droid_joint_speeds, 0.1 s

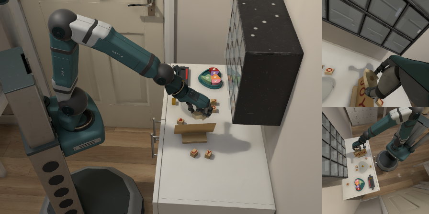R joints 36 1 123 14 20, 475 -268 943, 21 10 -97, 62 -78 5, 29, tips 15 16 124, 15 75 125, 6 45 65. Torso joints 481. Base. Camera -44 -1013 1855, 31 65 -70, 89 -45 -2

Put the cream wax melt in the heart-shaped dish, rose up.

[-0.56, 0.15, -0.07, -0.11, 0.13, 0.86, 0.000, 0.000, 0.000, 0.000, 0.000, 0.000, 0.000, 0.000, 0.000, 0.000, 0.000, 0.000, 0.00]
